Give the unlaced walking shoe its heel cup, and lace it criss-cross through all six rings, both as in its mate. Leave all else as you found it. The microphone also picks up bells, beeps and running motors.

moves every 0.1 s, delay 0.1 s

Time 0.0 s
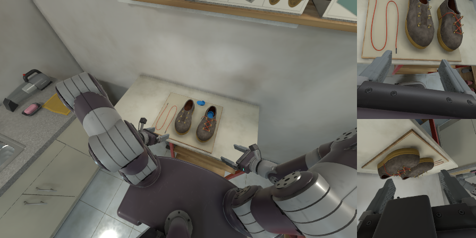C557 R566671303451565558423498436094e596564269 L478672332552566554583478448094e442565306

hold
B500501497
B498504491
B497508481
R499499499 B495512471
R498499499 L498500499 B494515462
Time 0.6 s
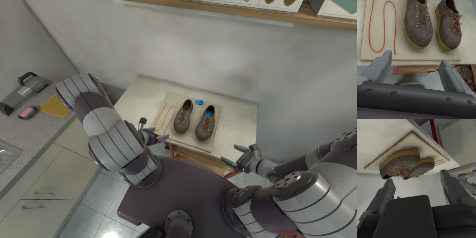C557 R566671303451565558423498436094e595564270 L477672332551566554583478448094e441565305

B492519454
B491522446
B490525439
B490528432
L499499500 B489531427
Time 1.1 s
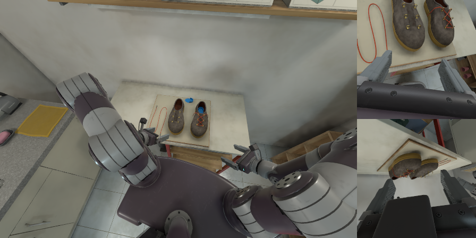C557 R566671303451565558423498436094e596564271 L478672332551566554583478448094e441565305

B488532423
B488533419
B488534417
B488535417
B488535417
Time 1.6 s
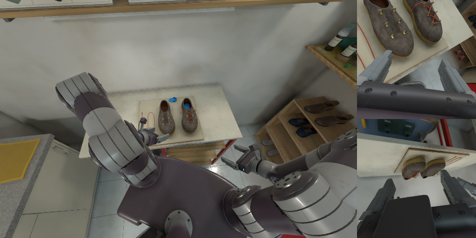C557 R566671303451565558423498436094e597564272 L478672332552566554583478448094e442565304

B488534418
B488533420
B489531425
B489529429
B490527435
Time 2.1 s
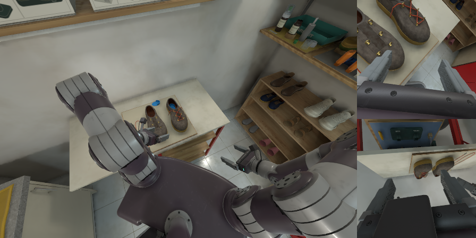C557 R566671303451565558423499436094e597564271 L478672332552566554583478448094e442565305

B491524441
B492521449
B493517457
B494514466
B496510475
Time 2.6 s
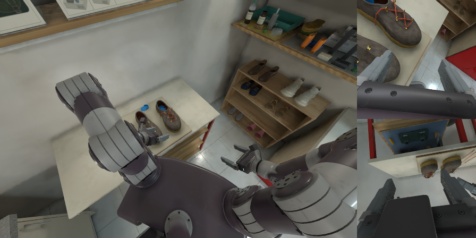C557 R566671302451565558423499436094e597564270 L478672332552566554583478448094e442565305

B497506485
hold
hold
R501501498500499500462 L501498500500501500466 B500500500
R496506493497493497500 L501489500500508502500
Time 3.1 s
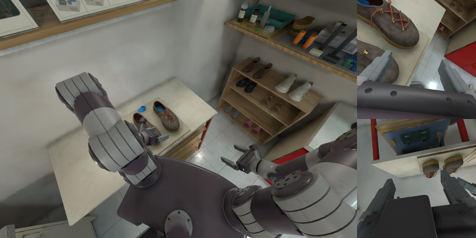C557 R566671302451565558423498436094e596564269 L478672332552566554583478448092e442565306

R491512486494486494500 L501481501500515503500
R491517480492480492500 L499483502500522505500
R494520477491476489500 L495490502500527507500
R501522476490472486500 L489498504501531510500
R507524476490470483500 L482504507501533513500
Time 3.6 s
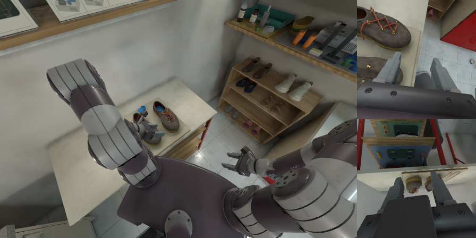C557 R563679293446578532447499415056e595565273 L477665332561572534561485422060e444556306

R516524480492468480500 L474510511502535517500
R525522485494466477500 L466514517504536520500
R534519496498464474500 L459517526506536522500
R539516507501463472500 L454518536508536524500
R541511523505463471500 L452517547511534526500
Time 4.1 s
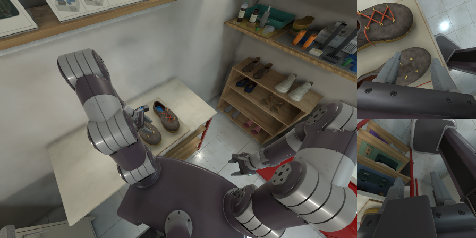C557 R575691286473596498506500400056e590566283 L459672342545589503503503400060e445556316

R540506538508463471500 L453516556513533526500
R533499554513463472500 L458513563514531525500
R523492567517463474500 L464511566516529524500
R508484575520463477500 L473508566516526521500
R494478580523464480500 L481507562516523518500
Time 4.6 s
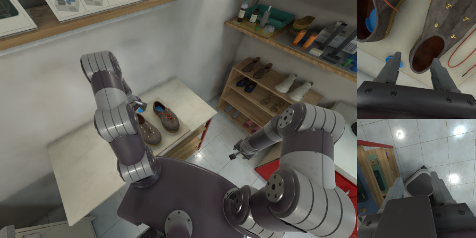C557 R592692312519597518568500427056e576569285 L438680374506599512444514418060e446564329

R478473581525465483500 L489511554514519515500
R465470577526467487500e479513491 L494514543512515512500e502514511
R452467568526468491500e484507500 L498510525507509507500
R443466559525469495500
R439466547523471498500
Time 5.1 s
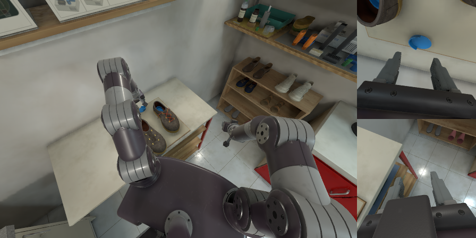C557 R576678352515572568598500479056e564574281 L433686396492595531421513439060e449575339

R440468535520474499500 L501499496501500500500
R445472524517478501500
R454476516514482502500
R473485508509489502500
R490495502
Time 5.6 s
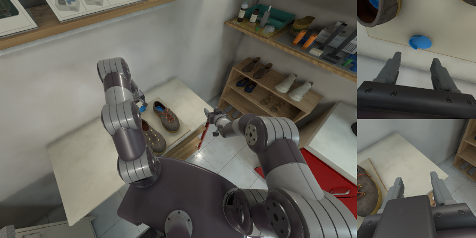C557 R548664368484548586598500518056e558576282 L433686396492595531421513440060e449575339

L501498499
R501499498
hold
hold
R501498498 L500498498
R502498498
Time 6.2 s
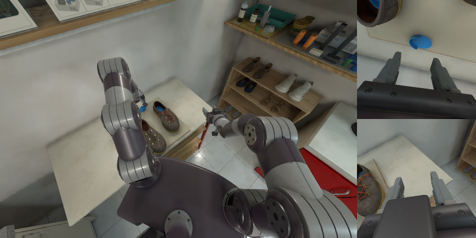C557 R547664368482547587598500520056e557577283 L433686396492595531421513440060e449575339

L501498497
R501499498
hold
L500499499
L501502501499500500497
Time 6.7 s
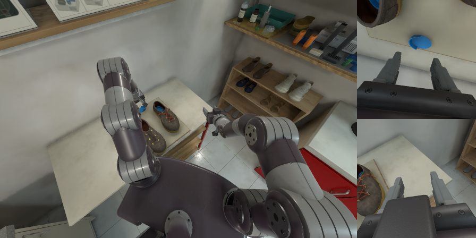C557 R548664368482547587598500520056e557576282 L433686396492595531421513440060e449574338

L502507503497501499500
L503514507494501499497
L504522512491502498500
L506526515489503498497
L506528515489503498500
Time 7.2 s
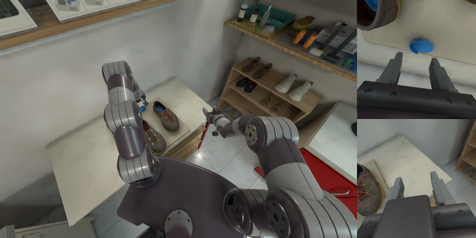C557 R548664368482547587598500520056e557576283 L434692400494597523421510440055e448582344

L505526512491502498497
L504523507494502498500
L502519503497501499497
L501517500
L501514499500500500497
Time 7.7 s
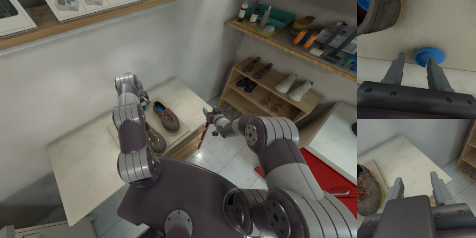C557 R548664367482547587598500520056e558576282 L436705405498600508419503442046e449601350

L501510499
L500505499501500500497
L500501499
L500499499501500500497
hold
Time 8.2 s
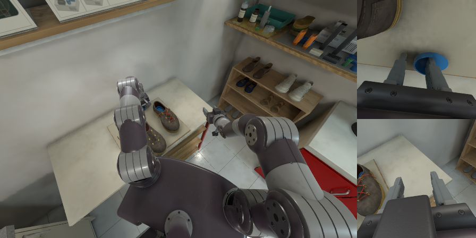C557 R548664367482547587598500520056e557576282 L436710405498600508419503442040e448606351

L501499499500500500497
hold
L501499499500500500497
hold
L501499499501500500497
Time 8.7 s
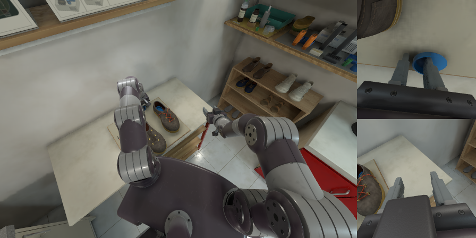C557 R548664368482547587598500520056e558576282 L436710405498600508419503442031e449606351

hold
L500499499500500500497
hold
L500499499500500500497
hold
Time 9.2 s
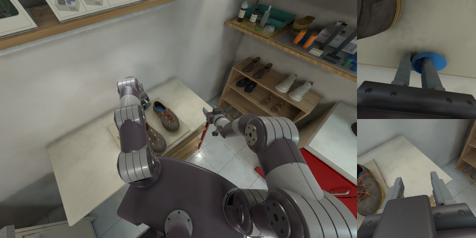C557 R548664368482547587598500520056e557576282 L436710405498600508418503442025e449606351

L501499499500500500497
hold
L501499499501500500497
hold
L501499498500500500497
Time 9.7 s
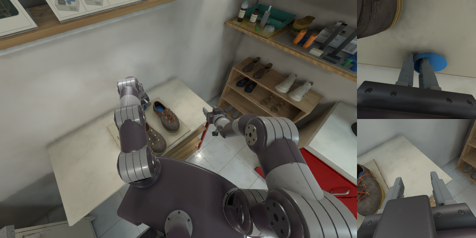C557 R548664368482547587598500520056e558576282 L436710406498600508418503442016e449606351

hold
hold
hold
hold
L500494499500497500500
L500487498501492499500
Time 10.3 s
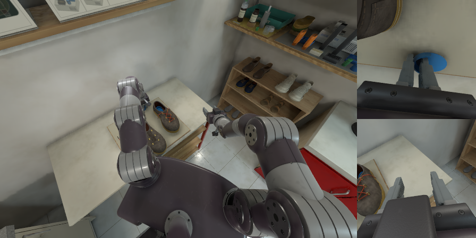C557 R548664367482547587598500520056e557576282 L436710405498600508418503442015e449605351

L501477496501486498500
L502469491501480497497
L503465481502474497500
L504463472502470497500
L506464463502468497500
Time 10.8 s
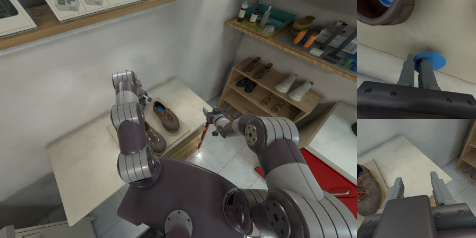C557 R548664367482547587598500520056e558576282 L437699401499599510439507421014e449592348

L506467457502467497500
L506471454503466497500
L506475452503464497500
L507483450503461497500
L507489449504459498500
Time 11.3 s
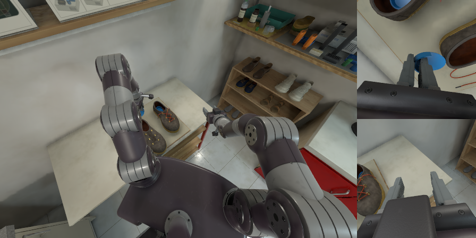C557 R548664368482547587598500520056e557576283 L439683380496599514496514401014e451568334

L506494452504461499500
L506496456504465499500
L504497466503473499500
L503498478502483499500
L502499489500492500500
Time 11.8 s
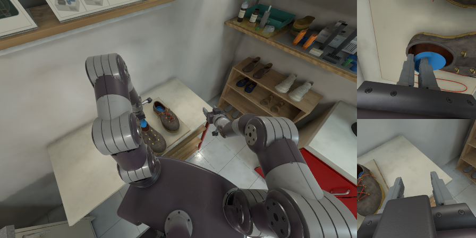C557 R548664368482547587598500520056e557576283 L441679358488598517556521420014e456560319

L501500496499497500500
hold
hold
L500507500500501500500
L499515502501501501500
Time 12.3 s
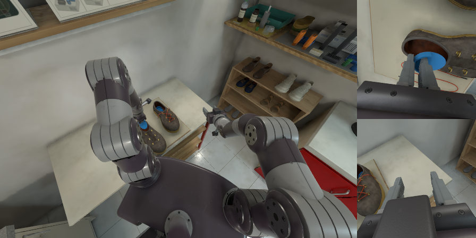C557 R548664368482547587598500520056e557576283 L442680355487598516562521425014e457561316

L497524504501501501500
L497530505501501501500
L497532504
L497530504
L497525503
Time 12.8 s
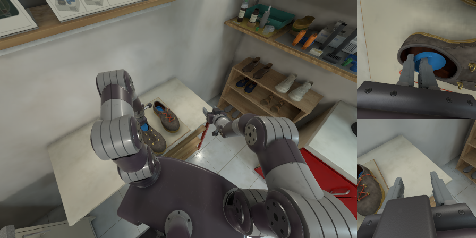C557 R548664368482547587598500520056e557576283 L440693358486598517561522424014e456574320

L497519503
L497513503
Re500500501 L498508502501500500505e499512498
L499505500
L500504500
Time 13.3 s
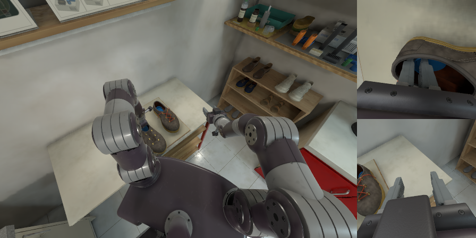C557 R548663368482547587598500520056e557576283 L439703360486598517561522424019e454583322

hold
hold
hold
L500500499
L501496498
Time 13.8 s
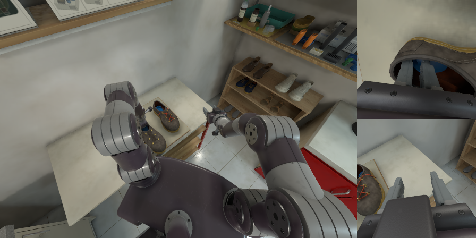C557 R548663368482547587598500520056e557576283 L439703360486597518561523424019e455584321

L502490496
L504480494
L505471493
L507461492
L507456491
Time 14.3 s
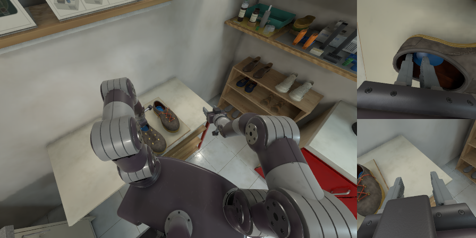C557 R548663368482547587598500520056e558575283 L440696358486597518561523424019e456577318

L506461492
L504471494
L502484496
hold
hold
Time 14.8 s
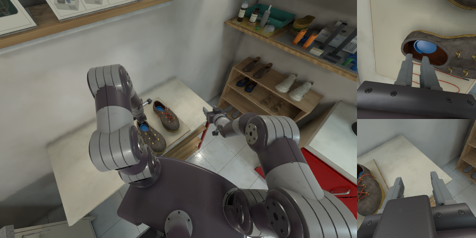C557 R548663368482547587598500520056e557576283 L442679356486597518561523424019e458562312

L501500499
B500500501
B497499508
B492496521
B486493536
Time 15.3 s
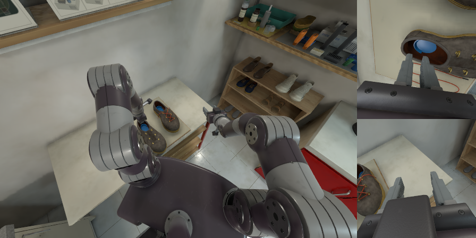C557 R547663368482547587598500520056e557575282 L442679356486597517561522424019e458562312

B482491550
B478489560
B475487568
B473485573
B473485574
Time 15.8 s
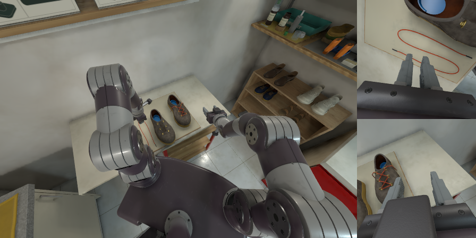C557 R548663367483547587598500520056e558575282 L443679355486598517561522424019e459562312

B474486570
B477488564
B480490554
B485492543
B490495528
